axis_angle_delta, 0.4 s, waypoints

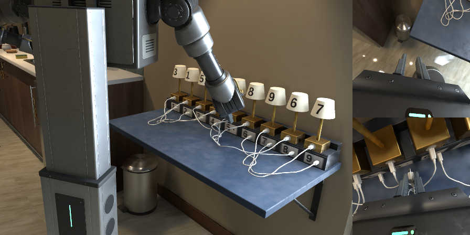R 579 -387 93, 36 -30 -88, -63 -78 0, 15. L 410 332 199, 53 -22 -82, -39 -92 0, 25. Base. Camera -891 -546 604, 91 26 -33, 29 -96 3

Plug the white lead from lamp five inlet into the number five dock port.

right position: 1.2 -0.2 -5.9; rotation: 0.01 -0.02 1.00 6.2; gripper: 0.0
left position: 0.0 0.0 0.0
base: 0.0 0.0 0.0
